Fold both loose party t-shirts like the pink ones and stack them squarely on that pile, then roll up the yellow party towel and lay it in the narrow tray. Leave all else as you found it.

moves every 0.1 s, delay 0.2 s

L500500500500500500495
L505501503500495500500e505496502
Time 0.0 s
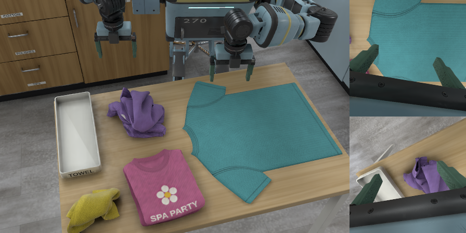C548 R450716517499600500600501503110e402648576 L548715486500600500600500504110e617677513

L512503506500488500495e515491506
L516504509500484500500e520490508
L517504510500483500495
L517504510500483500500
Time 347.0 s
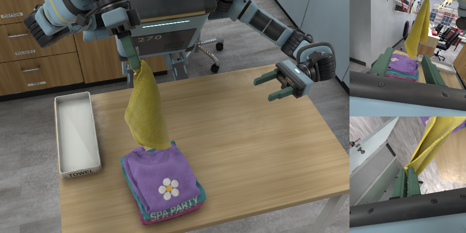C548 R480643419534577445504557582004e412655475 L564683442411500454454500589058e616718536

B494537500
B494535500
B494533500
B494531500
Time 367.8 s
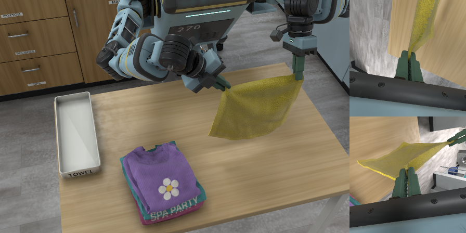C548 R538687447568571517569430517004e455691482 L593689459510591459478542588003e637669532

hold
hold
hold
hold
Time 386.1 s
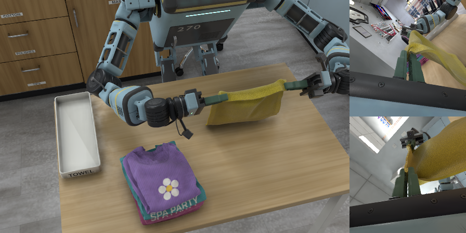C548 R541705455597495524492585552004e439732497 L587706468404490476479585549006e654724556

R500500500517499504500 L500500500515503510500
R501500500523499506500e494492498 L500501500522504509500
R501500500530498507500 L500500500529506508500
R500500500533498508500 L500499500532507508500
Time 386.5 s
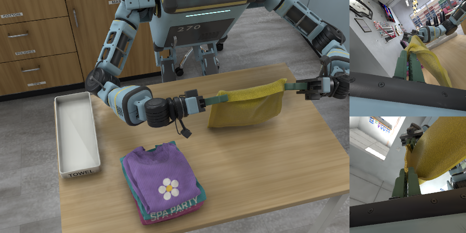C548 R541706455597495524486568572004e438731496 L587706468405481476470567568006e653726556

R499500500534498509500 L500500500533507508490
R500500500534498509500e498498499 L500500500533506508500e506487500
R500500500534498508500e501503501 L500500500533506508500
R500500500534498508500 L500500500533507508500
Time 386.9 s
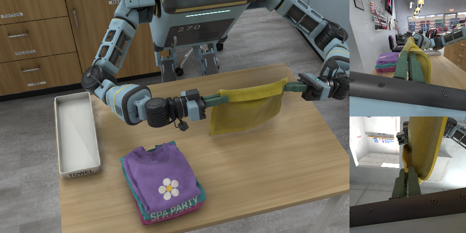C548 R541705455597495524478524594004e435727495 L587705468405481476472524593005e654723556

R500500500534498508500e499499500 L501500500534507508500
R500500500534498509500 L501500500534507508500
R500500500533498509500e501501500 L500500500533507508500
R500500500533498508500 L499500500533507508500
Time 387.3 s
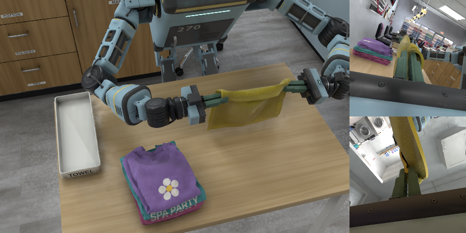C548 R541706455597495524476466591004e435727495 L587705468405481476483467593005e657717556

R500501500532498507500e501502501 L500501500531506507500
R500500500520499505500 L500500500520504504500
R500500500507500502500
hold
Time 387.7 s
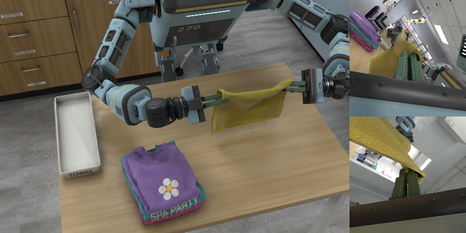C548 R541706455597495524479431570004e435728495 L587706468405481476495432573005e657715556

hold
hold
hold
hold
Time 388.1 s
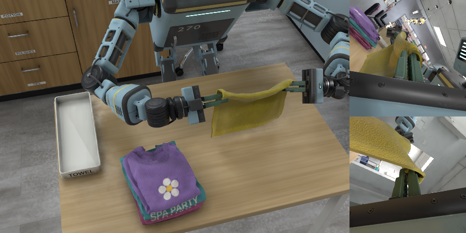C548 R541706455597495524480430568004e435727495 L587705468405481476496431572005e658714556

hold
hold
hold
hold
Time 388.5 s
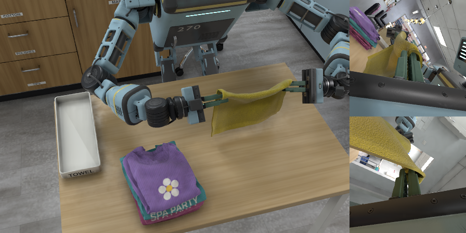C548 R541706455597495524480430568004e435727495 L587705468405481476496431572005e658714556

hold
hold
hold
hold
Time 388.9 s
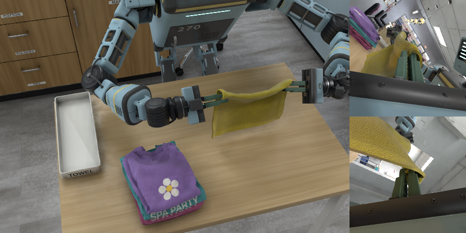C548 R541706455597495524480430568004e435727495 L587705468405481476496431572005e658714556

hold
hold
hold
R500500500501500500500
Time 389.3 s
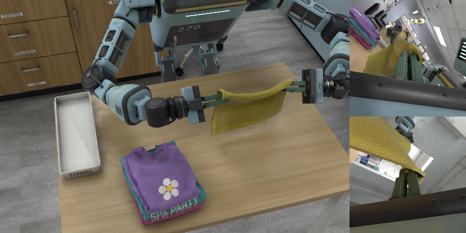C548 R541706455597495524480430568004e435727495 L587705468405481476496431572005e658714556

hold
hold
hold
hold
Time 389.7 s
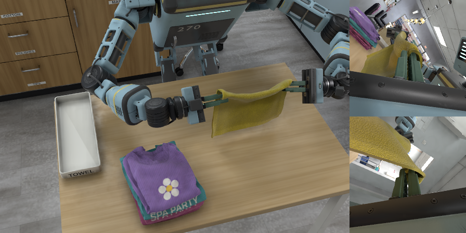C548 R541706455597495524480429568004e435727495 L587705468405481476496431572005e658714556

hold
hold
hold
hold
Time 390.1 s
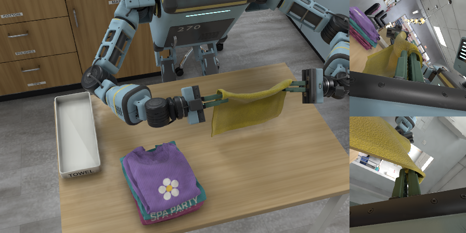C548 R541706455597495524480429568004e435728495 L587705468405481476496431572005e658714556

hold
hold
hold
hold
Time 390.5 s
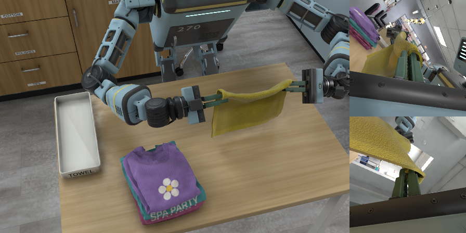C548 R541706455597495524480429568004e435728495 L587705468405481476496431572005e658714556

hold
hold
hold
hold
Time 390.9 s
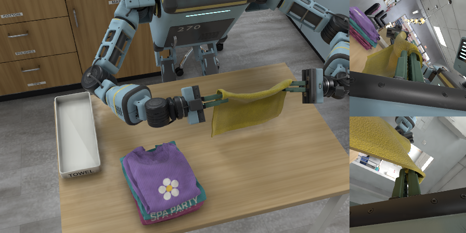C548 R541706455597495524480429568004e435728495 L587705468405481476496431572005e658714556

R499500500505499502500 L501500500506501500500
R498500500510499503500 L502500500511502500500
R498499499511500503500e500503501 L502500500512502500500
R499499499513500503500 L501500500513502500500
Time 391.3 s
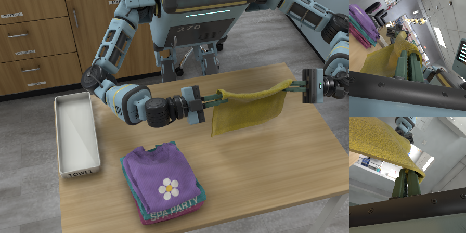C548 R541706455597495524480426564004e435727495 L588705468404483476496427568005e658713556

R500500500521498505500 L500500501521503503500
R499500500529498507500e500500500 L500500501529504506500
R499500500533498508500 L501500500533505508500
R500500501534498508500e501502501 L501500499534505508500e501488498
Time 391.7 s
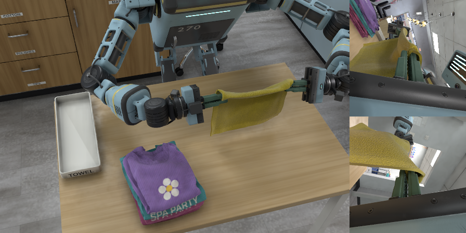C548 R540705455597495524485411542004e435727495 L588705468404486476501411546005e659710556

R500500500534498508500 L500500500534505508500
R500501500534498508500e499499500 L500500500533505508500
R500500499534498509500e500501500 L500501500533505508500
R500500500534498509500 L500500500534505508500
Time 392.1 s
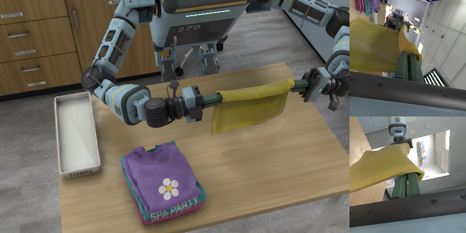C548 R540706455597495524498401487004e435727495 L588705468404486476516402491005e659705555

R500500500534498508500e500501501 L500499500534505508500
R500500500531498507500 L500500500531504508500
R500500500520499505500 L500500500520503505500
L500500500
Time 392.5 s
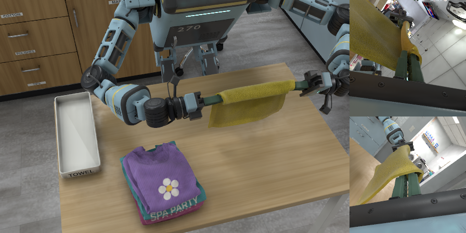C548 R540705455597495524510419442004e435727495 L588705468404486476525420445005e660702555

hold
R500500500
hold
hold
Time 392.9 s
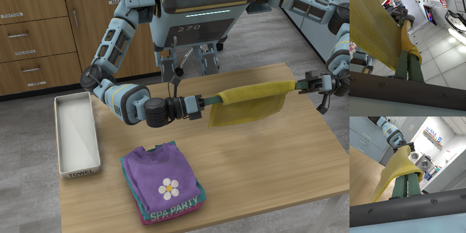C548 R540706455597495524512423437004e434727495 L588705468404486476526424440005e660702555

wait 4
R500500500515499504500e503505501 L500500500515502504500
R500500500529498507500 L500500500529504507500
R500501500535498508500e499499500 L500500500534505508500e500489498
R500500500535498509500e499498500 L500500500534505508500
